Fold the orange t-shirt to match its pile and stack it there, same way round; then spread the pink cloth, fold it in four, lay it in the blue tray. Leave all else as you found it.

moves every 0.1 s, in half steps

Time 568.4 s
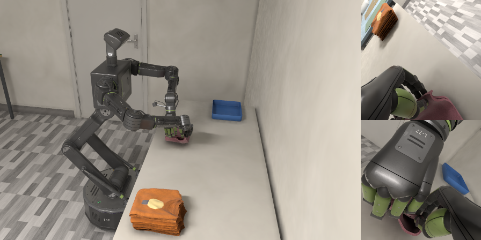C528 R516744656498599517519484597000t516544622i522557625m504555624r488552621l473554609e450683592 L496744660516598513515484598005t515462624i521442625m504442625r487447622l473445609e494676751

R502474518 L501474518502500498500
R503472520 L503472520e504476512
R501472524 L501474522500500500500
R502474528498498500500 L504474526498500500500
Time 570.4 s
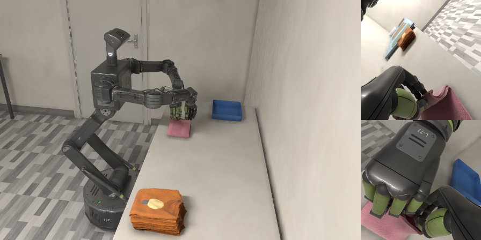C528 R522732691491598485517516597000t516544622i522557625m504555624r488552621l473554609e473667621 L502732695511598481520517597004t515461623i521442626m504442625r487447622l473445609e485681799

R504514530490498501500e517494546 L504516530490502501500
R502516526492500501500e514496542 L506516527490500501500t501493498l500501500e480518527
R504514526492500499500e514504540 L504516526492500503500
R501514524492500499500 L501516522494502501500
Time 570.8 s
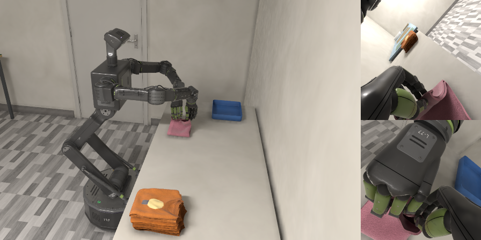C528 R523736697491597478516524596000t516544622i522557625m504555624r488552621l473554609e477667631 L503736701509596474520524595004t515461623i521442626m504442625r487447622l473446609e480686805

R501516520492500501500 L501518520494502501500
R501516518494500501500 L502514518492500501500
R500514516494500501500 L502512516494500501500
R499508508 L499508508
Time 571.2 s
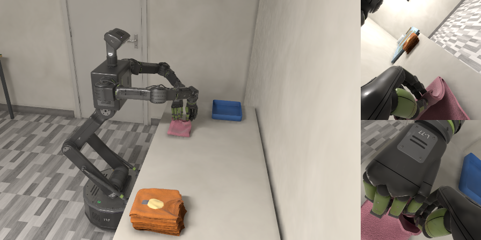C528 R524740701490596472516529594000t516544622i522557625m504555624r488552621l473554609e478669637 L504740705508595469521529594004t515461623i521442626m504442625r487447622l473446609e477690809

hold
Lr500501500
hold
hold
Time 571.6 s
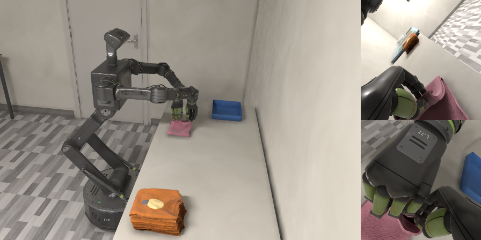C528 R524740702490595472516529594000t516544622i522557625m504555624r488552621l473554609e478669638 L504740706508595469521529594004t515461623i521442626m504442625r487448622l473446609e476690809

hold
R497498496 L498498498
L497498496
hold
R497496496
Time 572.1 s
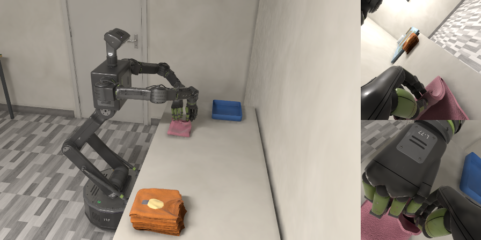C528 R524740701490595472515529594000t516544622i522557625m504555624r488552621l473554609e478669638 L504740705508595469521529594004t515461623i521442626m504442625r487448622l473446609e477690809

hold
hold
hold
R499502504498498500500 L496502501498500500500
R497506508498496500500 L495506505496498501500
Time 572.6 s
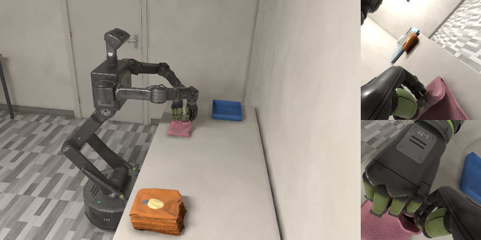C528 R524740701490595471515530594000t516544622i522557625m504555624r488552621l473554609e479669638 L504740705508595469521529593004t515461623i521442626m504442625r487448622l473446609e476690809

R493508511496496501500 L495508507496496501500
R494508513496496499500 L495508507496496501500
R496510513496494499500 L495510509496496501500
R496512515496494501500 L493512509494496501500
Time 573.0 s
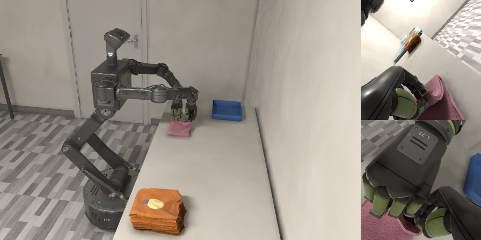C528 R524742704491595469512532594000t516544622i522557625m504555624r488552621l473554609e479670642 L503742707508594466518532593004t515461623i521442626m504442625r487448622l473446609e474692812

R494512515496494501500 L493512509494496501500
R494512513496496501500 L495512509496496501500
R496512513494498501500 L495512509496498501500
R498514512494498499500 L495514509494500501500
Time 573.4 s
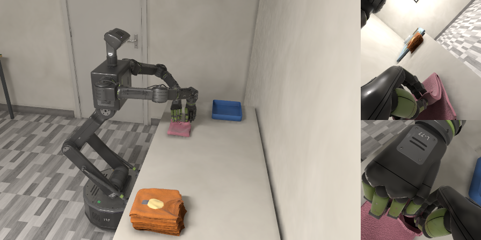C528 R523746707491593464508536593000t516544622i522557625m504555624r488552621l473554609e480672648 L502746710509592462515536592004t515461623i521442626m504442625r487448622l473446609e470695814

R498512512496498499500 L497514508494500501500
R495512511496500501500e501520522 L497512508496500499500
R495512507496500501500e500526516 L497510506496502501500
R497508506496500501500e498520516 L497508505496502501500
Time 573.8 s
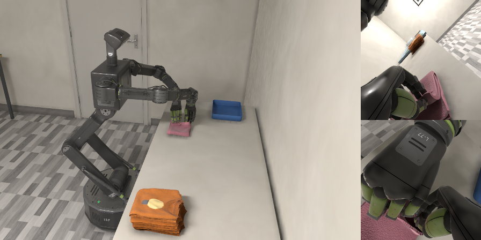C528 R523749710491592461508539592000t516544622i522557625m504555624r488552621l473554609e480676652 L502749711508591459515539591004t515461623i521442626m504442625r487448622l473446609e468698815

R498504502 L496504501
L498500500
hold
hold
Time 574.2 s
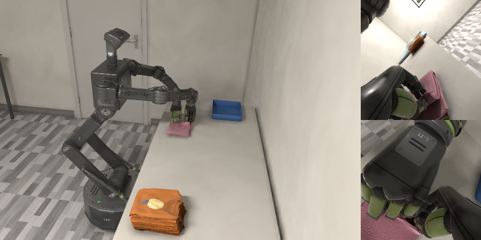C528 R523750710491591460507541591000t516544622i522557625m504555624r488552621l473554609e480677653 L502750712508590458516541590004t515461623i521442626m504442625r487448622l473446609e467699815

R496496501504500499500t500509497i499492498 L498498500504498499500t501495498
R496496503506500499500t500507498i499493498m500499500 L498498502506498499500t501496499i500505498
R498498500506500499500t500503498i499495498m501500500r500502500l500502500e499516492 L498498502506500499500t501498500i500504499m500501500r500498500l500498500
R498498500508500499500t499495501i499501499m500504501r500507500l500507500e498522488 L498498500506500499500t500503501i500499500m500498500r500493500l500494500
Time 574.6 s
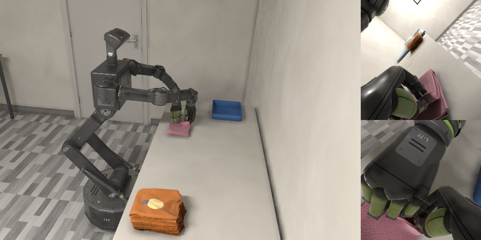C528 R523750711491593463508538592000t516543622i522557625m504555624r488552621l473554609e480678651 L502750713508592461515538591005t515462624i521442625m504442625r487448622l473446609e468698816

R496498503508502499500t499490502i499504500m500506501r500508500l500507500e498518488 L498496500508498499500t500506501i500496500m500496500r501492500l501494500
R498498502506502499500t499487502i499506500m500508501r500509500l501507500e497516492 L498496500508498499500t500507500i500495500m500495500r500491500l500494500
R498498502506500499500i500506500r500507500l500507500e497514494 L498498502508500499500t500507500i500495500m500495500r500493500l500493500
R498496502508500499500t500493500i500505500m500505500r500506500l500507500e499506492 L499498504508500499500i500496500m500496500r500494500l500493500
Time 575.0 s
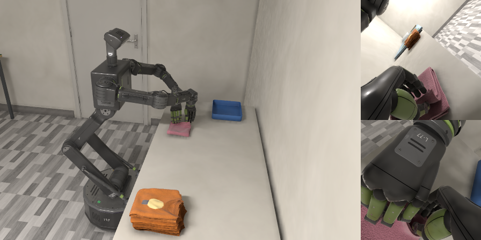C528 R523750712492594468509533594016t515531624i521562625m504563625r488562621l473563609e479682649 L502750713509594466515532593017t515469624i521438626m504437625r487438621l473438609e469695815

R498498502508500499500i500504500m500503500r500505500 L496498503506498499500t500504500i500496500m500496500r500496500l500494500
R498498500506500499500t500496500i500505500m500505500r500505500l500505500 L498498502506498499500t500504500i500495500m500495500r500495500l500494500
R496496503506500499500 L498498502508500499500e510484497
R496498503508500499500t500495500i500504500m500505500r500504500l500505500 L498498500508500499500t500505500i500496500m500496500r500495500l500495500
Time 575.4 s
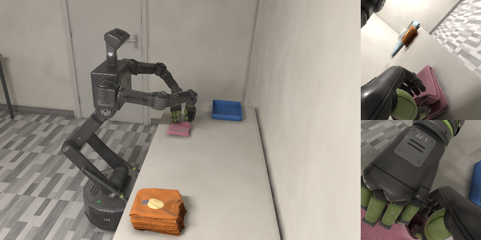C528 R523750713492596474509527596027t515526624i521569625m504569625r488569621l473571609e479682647 L502750715510595472514527595028t515474624i521432626m504431625r487431621l473429609e470693815

R498498500508500499500 L498496500508498499500i500497500m500497500
R498498500508500499500t500495500i500504500m500504500r500505500l500505500 L498498502506498499500t500505500i500496500m500496500r500496500l500496500
R498498502508502499500l500503500 L498498502506498499500r500497500
R498498502506502499500 L498498502506498499500
